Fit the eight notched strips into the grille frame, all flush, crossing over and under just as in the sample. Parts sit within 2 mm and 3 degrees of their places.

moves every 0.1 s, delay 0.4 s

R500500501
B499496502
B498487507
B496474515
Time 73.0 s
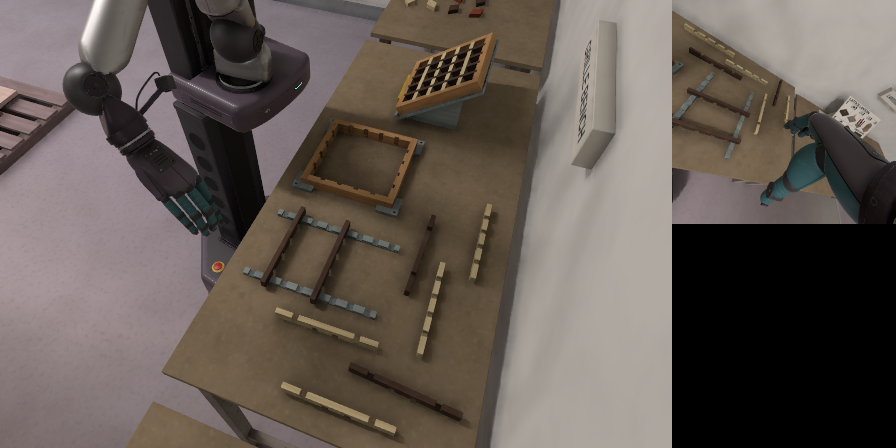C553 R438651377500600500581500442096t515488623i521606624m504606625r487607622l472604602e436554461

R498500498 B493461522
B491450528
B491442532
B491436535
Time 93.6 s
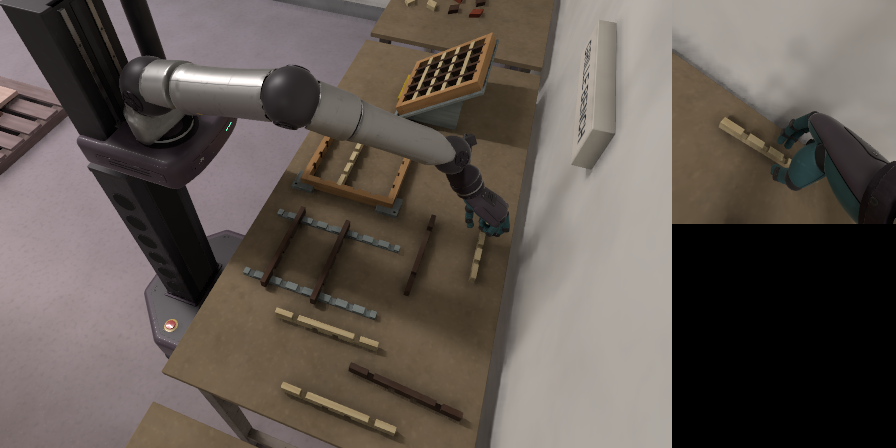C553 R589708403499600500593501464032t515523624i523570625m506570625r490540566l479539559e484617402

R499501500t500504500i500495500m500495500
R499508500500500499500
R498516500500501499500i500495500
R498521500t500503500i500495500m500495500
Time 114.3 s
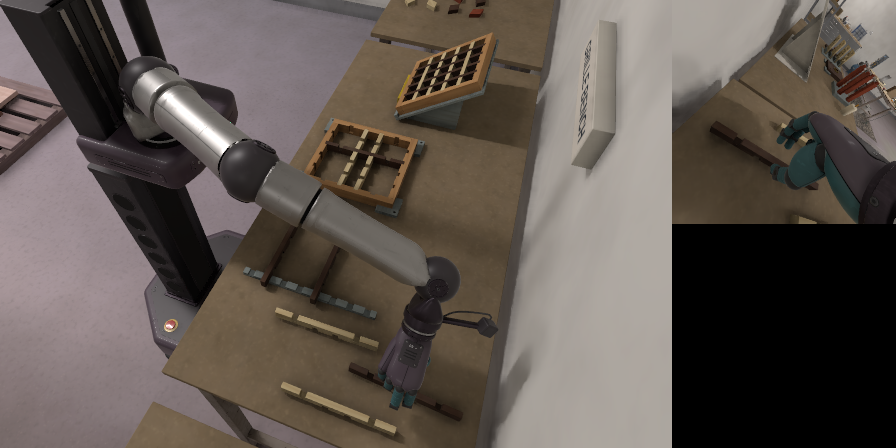C553 R534710314500600500458500409028t515526624i524568626m506568625r490540566l479539559e467631377

R499504501t500504500i500494499m500496500
Rt499504500i500494499m500496500
Rt499500500i499494500m500496500
Ri499500500m500496500
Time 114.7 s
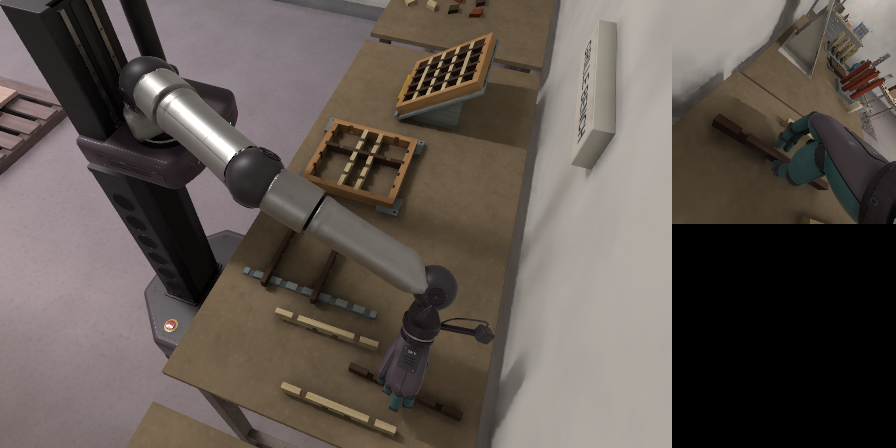C553 R534716315500600501458500409016t516531624i524560626m506563625r490540566l479539559e468635378

Rm500496500
Rm500496500
Rm500495500
Rt501507498i500496499m500498499
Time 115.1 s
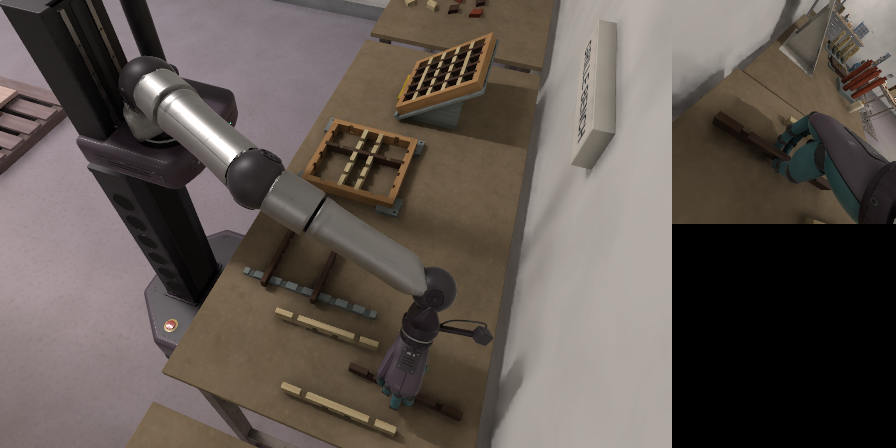C553 R534717315500600500458500409011t515531625i524556626m506559625r490540566l479539559e468636378

Rt502514496i499493498m500496497r500501498l500501498
Rt502520494i498491497m500494496r500500497l501500497
Rt502518494
Rl501499498
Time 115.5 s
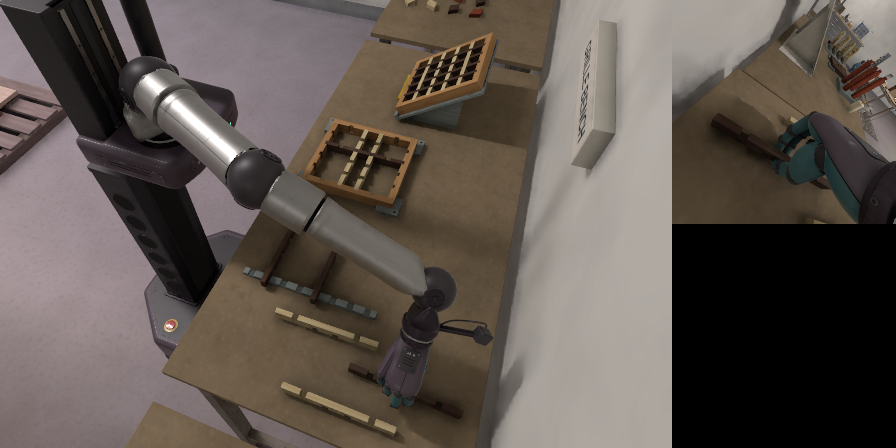C553 R534717315500600500458500409010t515530625i524557625m506555626r490540566l479539559e468636378

Rl501499498
Rm499493496
hold
hold
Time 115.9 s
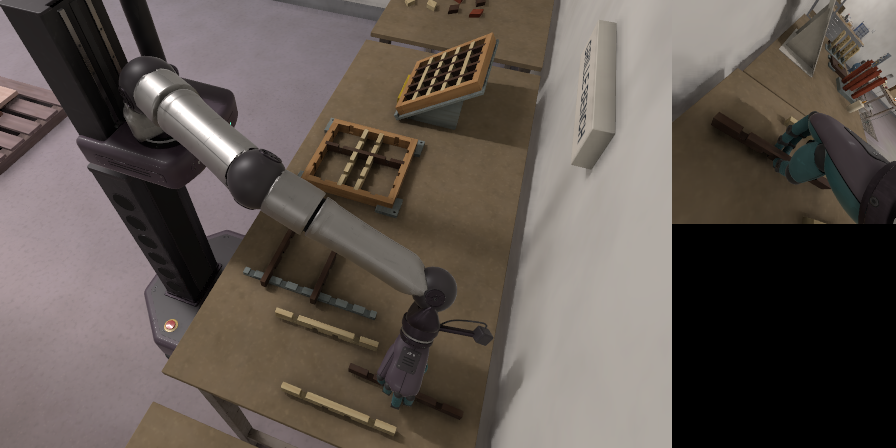C553 R534717315500600500458500409007t515534624i523555625m507556625r490540563l479539556e468636378

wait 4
R499487501
R499474503
R497464515
R495465532
R492472553499500499500
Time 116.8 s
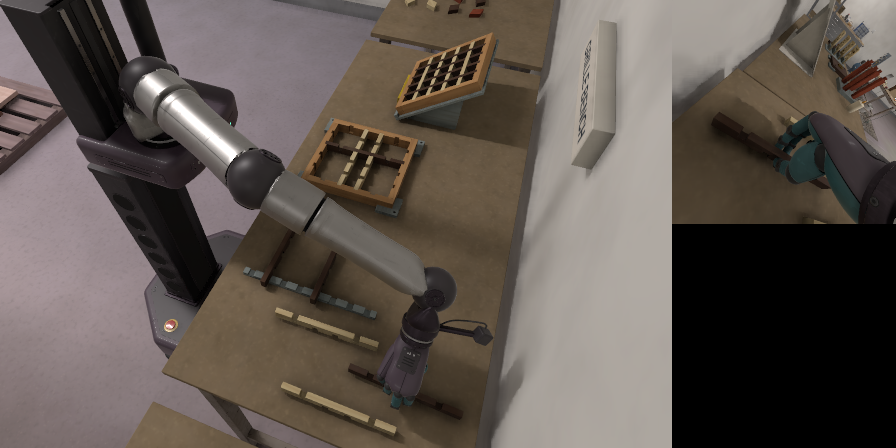C553 R534717315500600500458500409007t515534624i523555625m506556625r490540563l479538555e468635378

R491481568499499499500
R489488578
R489492582500499500500
R489494583500499500500
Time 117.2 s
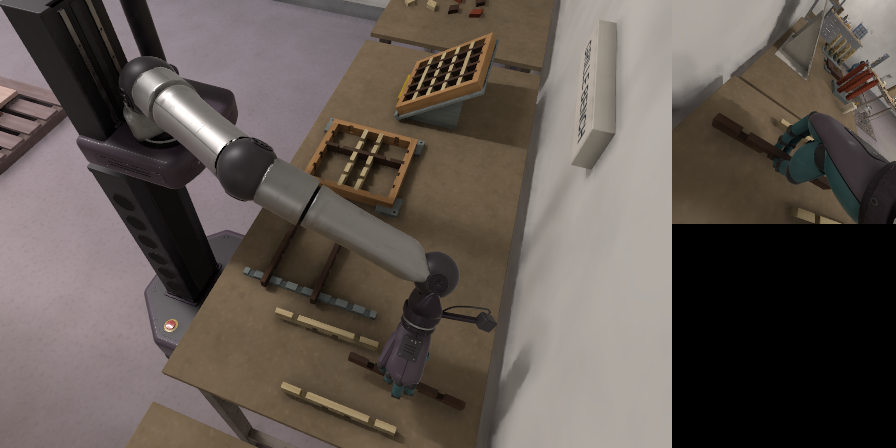C553 R533706321500600500458500409007t515534624i523556625m506556625r490540563l479538555e463621376

R489496583499499499500
R490497583e508483516
R490498583e511488517
R490498583500499500500
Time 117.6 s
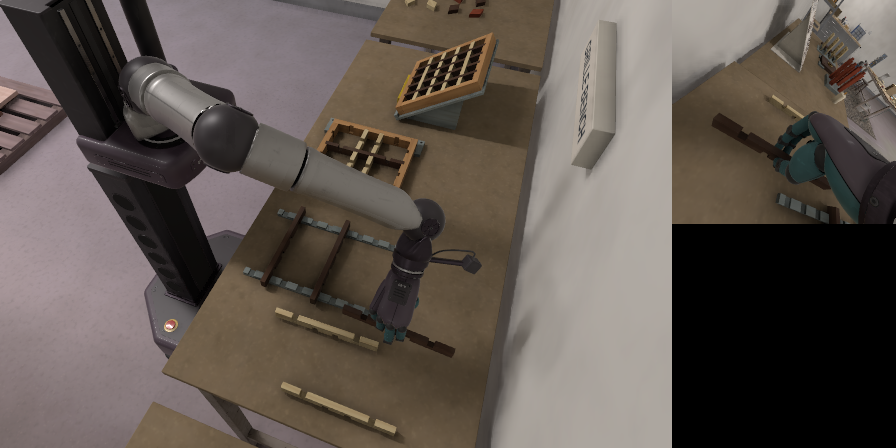C553 R531702347502600499459499409007t515534624i523556625m506556625r490540563l479538555e461607378

R489499583500499500500
R489499583499499499500
R489500582
R489500582499499499500
